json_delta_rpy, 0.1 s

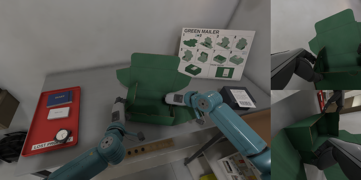R 542 -184 878, 61 -12 -78, 22 98 1, 0, tips 15 38 123, 21 49 125, 4 51 123. L 459 35 912, 60 -32 -74, -79 -36 -49, 50, tips 12 -23 126, 20 -87 128, 4 -88 126. Base. Head 0 48. Camera 129 1 1410, 67 0 -74, 0 -100 0

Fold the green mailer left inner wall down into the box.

{"left": {"position": {"x": -0.7, "y": -5.7, "z": 0.8}, "rotation": {"roll": 1.2, "pitch": -0.2, "yaw": 0.0}, "grip": 0.20, "thumb": {"thumb_x": -0.2, "thumb_y": 5.7, "thumb_z": 2.3}, "index": {"index_x": 0.1, "index_y": -3.7, "index_z": 0.9}, "middle": {"middle_x": 0.0, "middle_y": -2.3, "middle_z": 0.0}}}
